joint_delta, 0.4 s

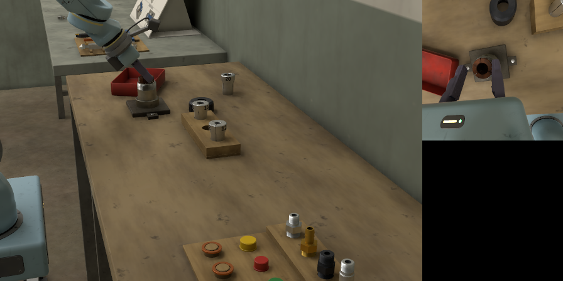R joints -12 5 25 129 -70 32 -101, 449 188 88, 61 -1 -79, 0 -100 2, 48. Torso joints 386. Camera 202 -1179 489, 26 89 -38, 96 -28 -1

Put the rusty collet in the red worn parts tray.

R500500500500500500500455
